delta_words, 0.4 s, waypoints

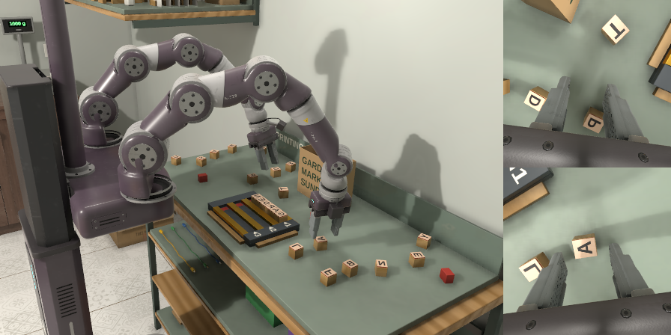R 204 648 1063, -5 98 17, 96 1 27, 52. L 71 619 1448, 27 96 -8, -70 13 -70, 41. Base. Camera 1526, 1 40 92, 100 -2 0

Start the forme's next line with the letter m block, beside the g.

R away 1 L right 55 down 14 away 152 tipnear 8 ccw 11 tipright 14 open 11 B500500500
